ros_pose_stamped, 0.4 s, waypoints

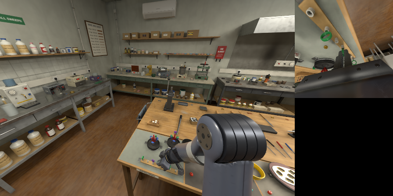R 414 187 44, 16 48 -86, -95 31 0, 6. Base. Camera 30 175 709, 87 20 -46, 23 -97 0
pose: {position: {x: 0.4137, y: 0.1866, z: 0.0442}, orientation: {x: -0.569, y: 0.780, z: 0.153, w: 0.211}}
gripper: {position: 0.0055}
base: {forward: 0.0000, left: 0.0000, turn_left: 0.000}

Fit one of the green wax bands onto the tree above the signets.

pose: {position: {x: 0.4210, y: 0.1885, z: 0.0730}, orientation: {x: -0.569, y: 0.781, z: 0.152, w: 0.208}}
gripper: {position: 0.0000}
base: {forward: 0.0001, left: -0.0004, turn_left: 0.000}
